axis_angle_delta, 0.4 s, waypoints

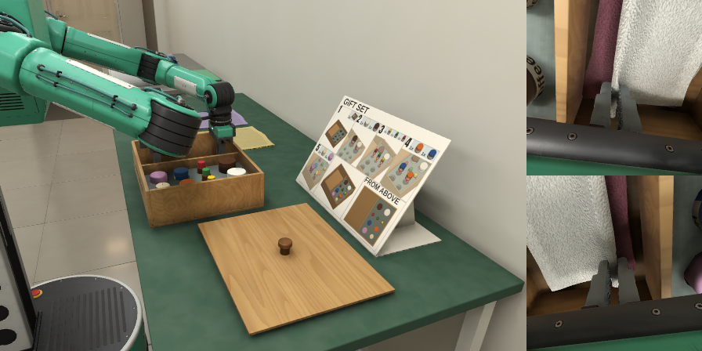R 392 -94 55, 0 0 -100, 1 -100 0, 10. L 591 -92 57, 0 1 -100, 0 100 1, 8. Base. Camera 277 -1217 544, 34 84 -42, 93 -37 1

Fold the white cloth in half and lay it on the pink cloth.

right position: 0.0 -0.2 -0.3; rotation: -0.55 -0.83 -0.05 0.1; gripper: 0.5
left position: 0.1 -0.1 -0.2; rotation: -0.86 -0.46 0.20 0.2; gripper: 0.5
base: 0.0 0.0 0.0
